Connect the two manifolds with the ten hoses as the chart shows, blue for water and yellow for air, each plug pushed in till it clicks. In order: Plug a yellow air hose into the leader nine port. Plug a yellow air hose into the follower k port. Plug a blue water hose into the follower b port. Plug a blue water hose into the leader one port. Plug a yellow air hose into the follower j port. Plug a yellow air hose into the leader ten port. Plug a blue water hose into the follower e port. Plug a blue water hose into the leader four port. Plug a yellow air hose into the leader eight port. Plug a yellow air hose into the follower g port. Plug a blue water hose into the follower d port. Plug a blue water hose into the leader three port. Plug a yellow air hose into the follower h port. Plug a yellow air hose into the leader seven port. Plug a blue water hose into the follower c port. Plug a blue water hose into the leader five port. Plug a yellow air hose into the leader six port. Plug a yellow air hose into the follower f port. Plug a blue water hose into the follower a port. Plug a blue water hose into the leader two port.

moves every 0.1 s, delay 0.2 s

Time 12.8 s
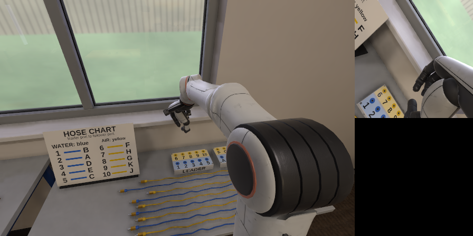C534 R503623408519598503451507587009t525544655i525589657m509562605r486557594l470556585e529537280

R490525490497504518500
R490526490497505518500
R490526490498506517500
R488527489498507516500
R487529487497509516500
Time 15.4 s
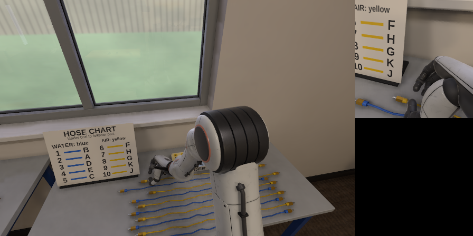C534 R461684381448585491484500599009t525544655i525589657m509562605r486557594l470556585e520545301

R495510499
R498507499
R500503499
hold
hold
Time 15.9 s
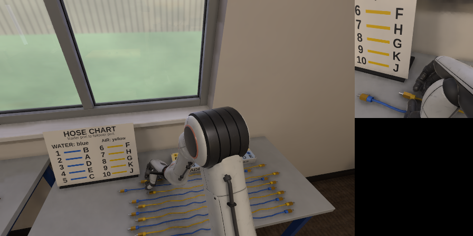C534 R456691380448585490482500598009t525544655i525589657m509562605r486557594l470556585e516549306

Rt500504500i500497500
Rt500506500i500495500
Ri500494500
Rt500503500i501494500
Rt500502500i501494500
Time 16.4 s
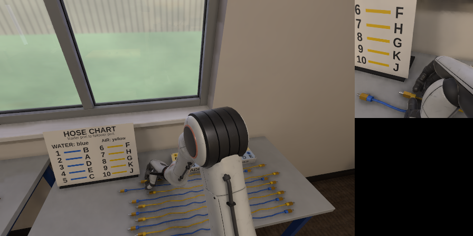C534 R456691380448585491483500598005t525548655i525587657m509561605r486557594l470556585e516549307

Rt500502500i501494500
Rt500503500i501494500
Rt500499500i500499499
Rt501507496i501492495m500500498r500500498l501500498
Rt502516491i503485490m500499495r500500496l501500496
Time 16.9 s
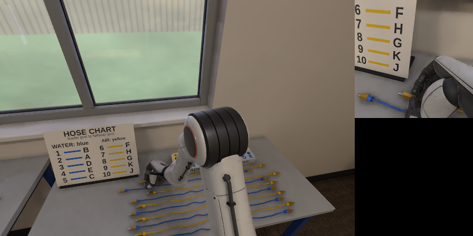C534 R456691380448585491483500598000t525551655i526579658m509561605r486557594l470556585e516549307

Rt503522488i504480487r500500496
R501497499m500500495r500500496l501501496
R500494499t504523488i502479487m500500495r500500496l501501496
R500490499r500500496
R501487500m500500496r500501496l500501497
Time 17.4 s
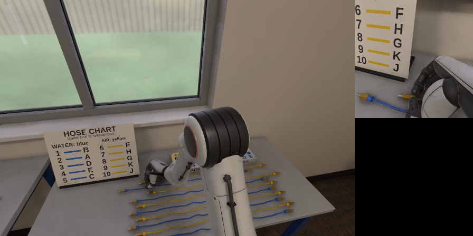C534 R456690380448585491483500598000t522551655i527578657m509561599r486557588l470556580e516549306

R501483500m500500496r499501496l500501497
R501481499m500500496r499501496l500501497
R500480499t506524486m500501496l500501497
R500481500i504480488r500502498
R501489500
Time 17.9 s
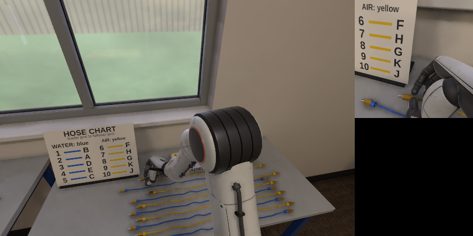C534 R456683380448585491483500599000t522551656i527578657m509561593r486557583l470558575e518545301

R501496500m500502498r500502499l500501499
R500499499
R500499499r499502499
hold
hold
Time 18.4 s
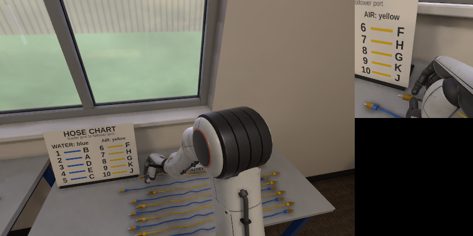C534 R456678380448585491483500598000t522551656i526578657m509564589r486560580l469560573e519543297

R501513499
R501526499
R501528500
R501521500
R501512499
hold
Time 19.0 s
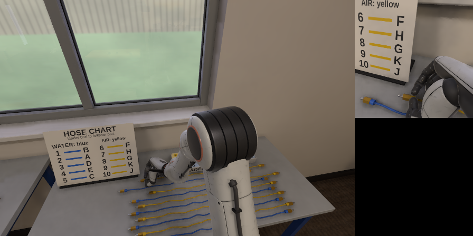C534 R456687380448585490482500598000t522551656i526578657m509564589r485561580l469560572e517547304

hold
Rt506519490i503485492
Rt502507497i501495498
Rt500499500i500501500
Rt499498500
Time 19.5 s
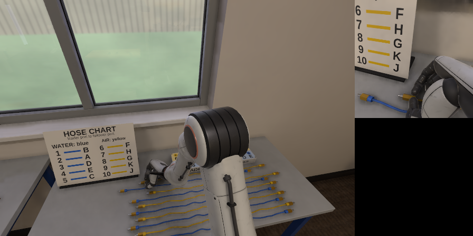C534 R456690380448585491482500598000t522551656i526578657m509564589r485561580l469560572e516549306

Rt499497500i500502499
Rt500496500i500504500m500499502r500499501l500499501
Rt501493499i499509499m500499508r500499502l501497504
Rt502496499i499509500m500499508r500497509l502496506
Rm500500509r500497507l501499506
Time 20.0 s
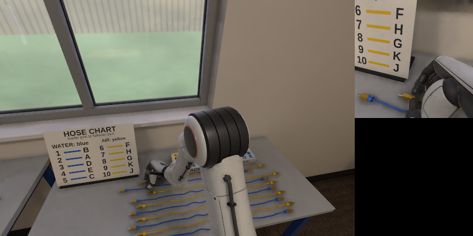C534 R456690380448585491483500598002t522548656i526580657m509564589r485561580l469560572e516549306

Rm500500508r500499503l500499504
Rm500499507r500500503l500500502
Rr500500503l501500502
R502498500m500500502l501500502
R505492500r500500503l501500502
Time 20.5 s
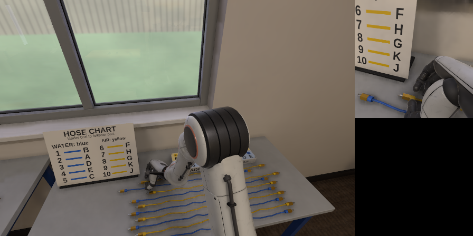C534 R456690380448585491483500598011t524544655i525589657m509562602r486557588l469556580e516549306

R508485500r500500503l500500503
R512481501r500500503
R514481502
R514480502
R512481502l501499500
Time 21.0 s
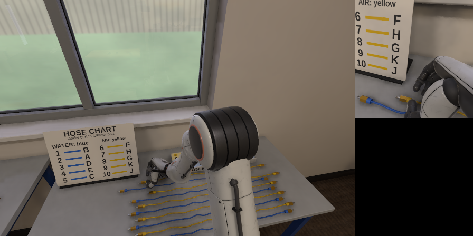C534 R459685381448585491483500598011t524544655i525590657m509562605r486557593l469556584e519546302

R508489501
hold
R500499499
hold
R500500499
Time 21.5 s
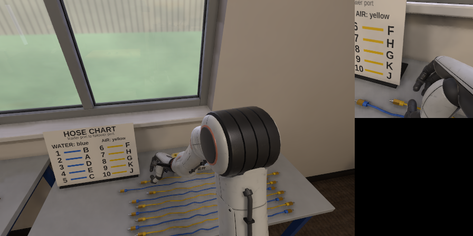C534 R464679382448585491483500598011t524544655i525590657m509562605r486557594l470555585e522543297

R495508498500497500500
R489515497500495500500
R488519496500496500500
R488518496500497501500
R490515496
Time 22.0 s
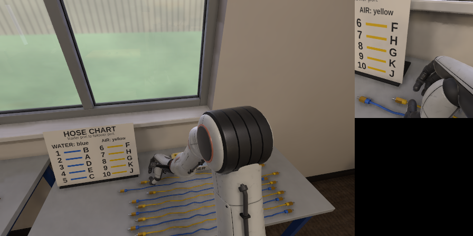C534 R461682381449585488479501598011t524544655i525590657m509562605r486557594l470555585e521545301

R492512498
R495509498501500500500
R498507498
R500504499
hold
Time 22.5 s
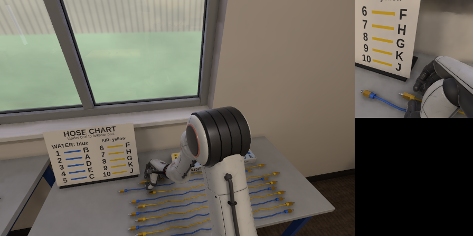C534 R456690380449585487476500597011t524544655i525590657m509562605r486557594l470555585e517549307

hold
hold
Rt500505500i500495500
hold
Ri500494500
Rt500503500i501494500
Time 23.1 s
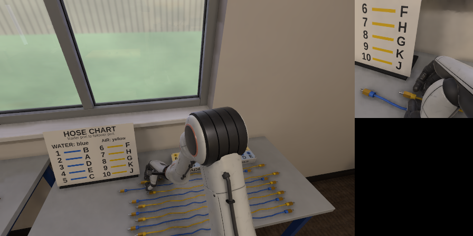C534 R456692380449585487476500597009t524545655i525589657m509562605r486557594l470555585e517550308

Ri501494500
Rt500503500i501494500
Rt500504500i500494500
Rt500504500i500494500
Rt501503498i501496497r500500499
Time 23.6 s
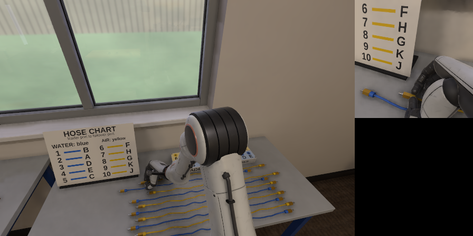C534 R456692380449585487476500597000t524551655i526579658m509562605r486557594l470555585e517550308

Rt502512493i503488492m500500497r500500496l500501497
Rt503519489i504482487m500500495l501501496
Rt503522488i504480487r500500496l501501496
R501497499t502518490i503483489m500500495r500500496l501501496
R501495499t501513493i502487492m500500496r500500496
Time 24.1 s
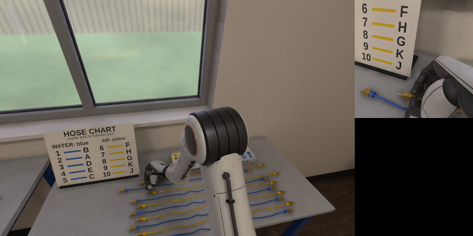C534 R456692380449585487476500597000t525551655i527578658m509562601r486557590l470556581e517550308

R500493499t501510495i502490494m500500496r500501496l500501497
R500490500m500500496r500501496l500501497
R501486500m500500496r500501496l500501497
R501482499m500500496r500501496l500501497
R501479499m500501496l500501497
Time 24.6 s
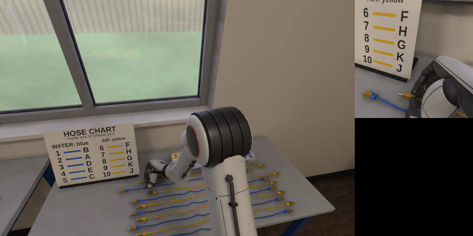C534 R456688380449585487476500597000t524551655i526578658m509562594r486558584l470558576e517549306

R500480499t501511494r499502498l500501498
R500485499t502513493i503488492m500502498
R501493499t502516492i503486491r499502499
R501498500t502515492r500502499
Rt501510495i501490494m500500499r500502498l500501499
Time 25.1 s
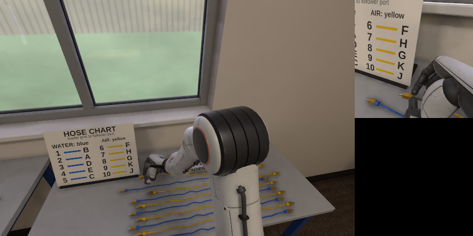C534 R456679379449585487476500597000t525551655i527578657m509564589r486560580l469559573e520544299

Rl500500499
hold
R503490501
R506479503500499500500
R512470507501496499500t501512494i502489494m500500501r500500501l501500501
R518468511502494496500t502514493i503487492
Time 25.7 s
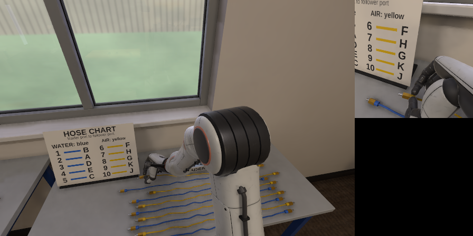C534 R456678380449585487476500597000t524551655i526578657m510564588r486562578l468560571e520544298

R523472514502493494500t502516492i503485491
R524478515501493492500t502518490i503483489
R524482516500493489500t503520489i504481488
R524485515500494487500t503522488i504480487
R523489515500494485500i502480486
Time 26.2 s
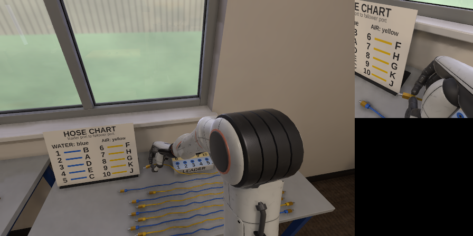C534 R466664386457589485466500594000t525551655i527578658m510564589r486561580l469560572e525540290

R523491515501495483500t503521488
R522492514501496482500
R521493513502496482500
R520494513503497482500
R519495512503497482500
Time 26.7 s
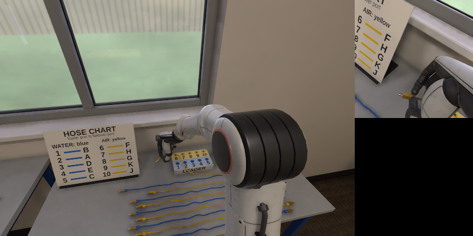C534 R480658394485597483459510591000t524551655i526578658m510564589r486561580l469560572e526540290

R519496512504498482500
R518497511505499482500
R517496511506499482500
R518496511506498482500
R518496511507498482500
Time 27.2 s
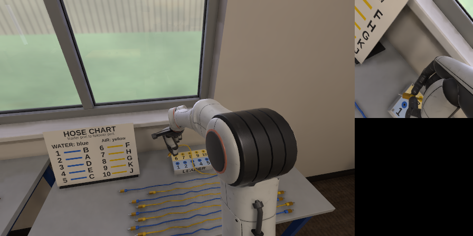C534 R492656402517598489461517590000t524551655i526578658m510564589r486561580l469560572e524541292

R518496510508499483500
R518497510509498483500
R519497511510498484500
R520497512510498484500
R522497512511497485500
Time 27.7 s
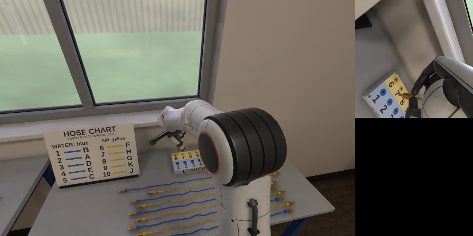C534 R504653409546589502464516592000t524551655i526578658m510564589r486561580l469560572e521541292

R524498513512496485500
R526497514512496486500
R529498516512496487500
R532500518512495489500
R526507515509496492500
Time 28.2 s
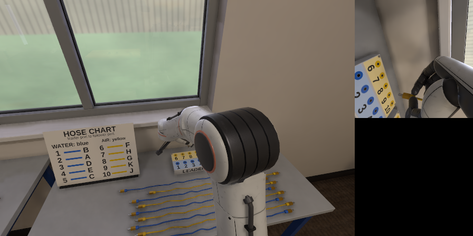C534 R517651418567571522463507593000t524551655i526578658m510564589r486561580l469560572e520542294

R518515509505497495500
R508513503
R503506500
Rt504520489
Rt503516491i504484489m500500499r499500499l500500499
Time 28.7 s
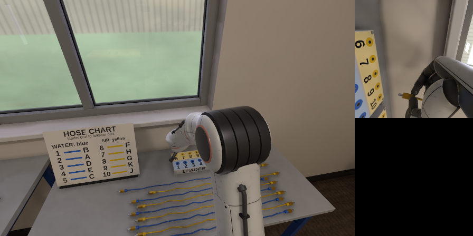C534 R529654426573559534458499591000t524551655i526578658m510564589r486561580l469560572e521545300

Rt503512494i503488492m500501498r499501498l500501498
Rt502509496i502490494l500500499
Rl501500500
Rm500499501r500500501
hold
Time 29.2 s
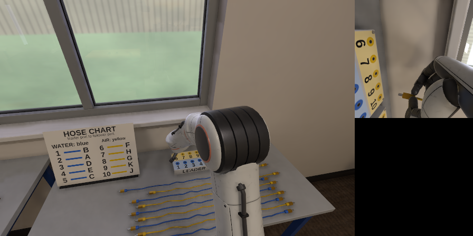C534 R529654426573559534458499591000t524551655i526578658m510565587r485562578l468560571e521545300

hold
R501509500
R500520502501500501500
R499524503502500502500t502511494i502489493l501499501
R499523503t502510495i502490494
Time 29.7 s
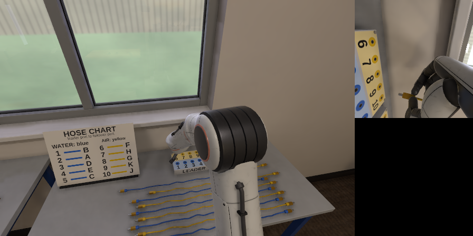C534 R529657426573559534458499591000t524551655i526578658m510564588r485562579l468560571e520545301

R500522501501500501500t502512494i502488493
R501522499t502510495i502490494
R501516498
R500510498
R500505499
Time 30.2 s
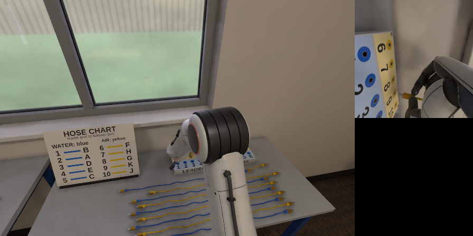C534 R529670427572560535458497591000t524551655i526578658m510564588r485562579l469559572e518551310

R501505499
hold
Rt502512494i502488493
Rt502514493i503486491
Rt503516492i504484490
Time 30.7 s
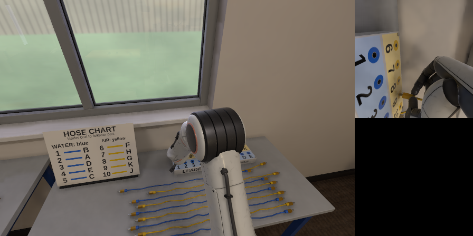C534 R528673427572560535458497591000t524551655i526578657m510564588r485562579l469559572e517552312

Rt503518491i504483489
R500501498t503520489i504481487
R500504498501500498500t504521489i505480487
R500507497503500497500
R499509496
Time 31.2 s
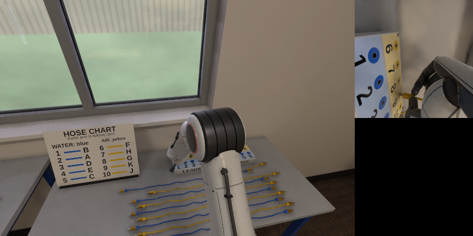C534 R528673427572560536458496591000t524551655i526578657m510564588r485562579l469559572e517552312

R500509497501500499500
R501510496500500499500
R501511496501500499500
R502512495502500498500
R502512495501500498500
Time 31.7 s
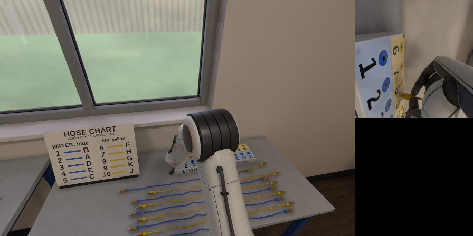C534 R528675427574556538458494591000t523551655i526578657m510564588r485562579l469559572e515554314

R502513497497500500500
R503512498494500501500
R504512498493500502500
R504511498495500503500
R504508498498500501500
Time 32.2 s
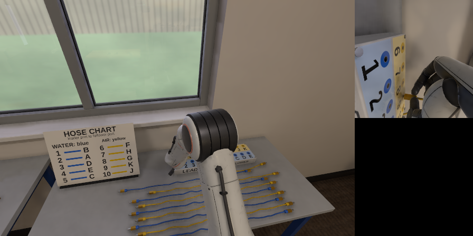C534 R527675428574556538458494591000t521551654i526578658m510564588r485562579l469559572e515555315

R504504497500500499500
R504501498501500498500
R504498499
R503498499
Rt505521488
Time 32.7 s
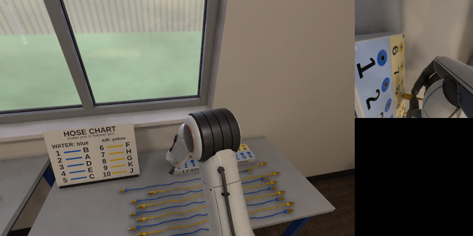C534 R528675427573558537458495591000t522551655i526578658m510564588r485562579l469559572e516554314

Rt503519490i504481488
Rt504521488i505479486
Rt502515492i503485491
Rt501505498i501495498
Rt500499500i500501500
Rt500498500i500502500
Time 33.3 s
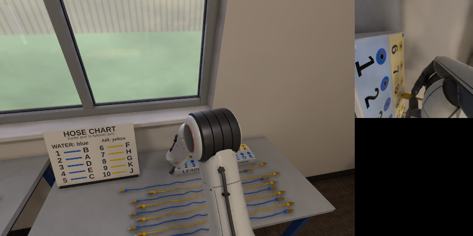C534 R528675427573558537458496591000t523551655i526578657m510564588r485562579l469559572e516554313

Rt500497500i500502500
Rt500497500i500503500
Rt500496500i499507500m500499503r500499502l500499502
Rt501499500i499505499m500498509r500497505l501498505
Rm500497511r500497509l501498504
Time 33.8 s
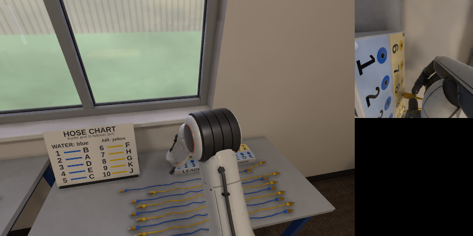C534 R528675427573558537458496591003t523548655i526581658m510564588r485562580l469559572e516554313

Rt501501500m499499510r500499506l501498507
Rm499500503r500500505
R501495500m500500503r500500503l500500504
R502490501500500499500m500500503r500500503l501500502
R503488501500500498500r500500503l501500503
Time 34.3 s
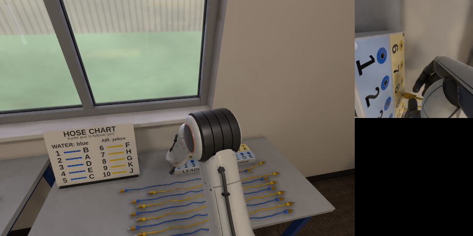C534 R528675427573558537458496591005t524547655i525586657m509561601r486559589l469556581e516554314

R503490501m500501503r500499502
R502494500
Rr500499501
Rr500499501
hold
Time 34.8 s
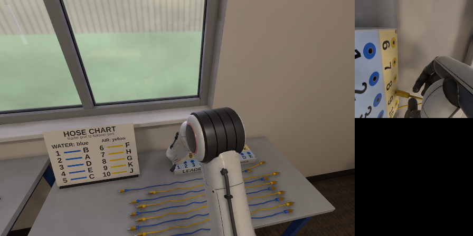C534 R529670428574556537458497591005t524547655i525586657m509561605r486558593l470556584e517552312

hold
Rt500504500i500496500
Rt500505500i500495500
Rt500505500i501495500
Rt500504500i501495500
Rt500503500i501495500
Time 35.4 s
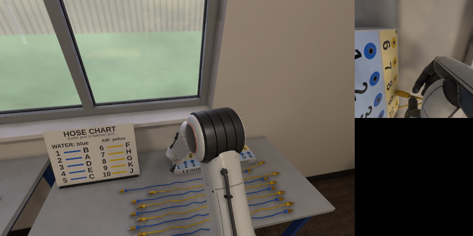C534 R529670428574556537458497591000t524551655i525583657m509561605r486557594l470556584e517552311

Rt500503500i500495500
Rt500504500i500495500
Rt500504499i500495499
Rt500505499i501494498
Rt501502498i501497498
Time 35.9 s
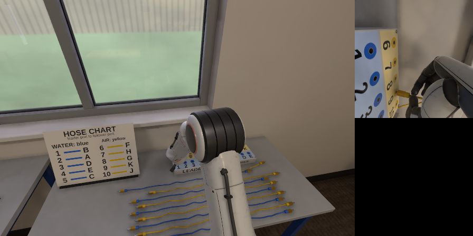C534 R529670428574556537458497591000t524555655i526577658m509562605r486557594l470556584e517552312

Rt501511494i502489493m500500497r500500497l500500498
Rt503518490i504482489m500499495r500500496l501500496
R501500499t503522487i505479486r500500496l501501496
R501502499m500500495r500500496l501501496
R501505499m500500495r500500496l501501497
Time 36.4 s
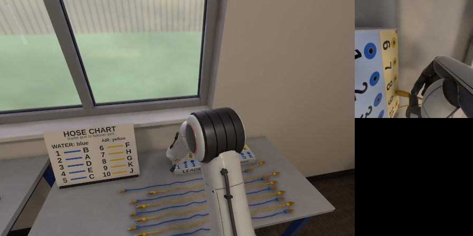C534 R529670428574556537458497591000t525556655i526575657m509561602r486557591l470556582e517552311

R500507498m500500496r500501496l501501497
R500510497m500500496r500501496l500501497
R500512496m500500496r500501496l500501497
R501514496m500500496r500501496l500501497
R502514498m500501497l500501497
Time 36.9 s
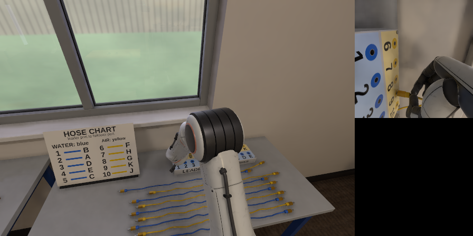C534 R529671428574556537458496591000t524557655i526575657m510561596r486557586l470557577e517553313

R503515499m500501498r499502498
R504514498m499502498r499502498
R504513497
R503514495r500502499
R502514495m500501499
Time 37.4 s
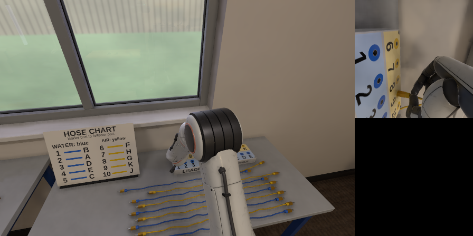C534 R529672429574556537458495591000t524557654i526575657m510562591r486559581l469559573e516553314

R501515496
R500514497
R501509498
R501505499
hold
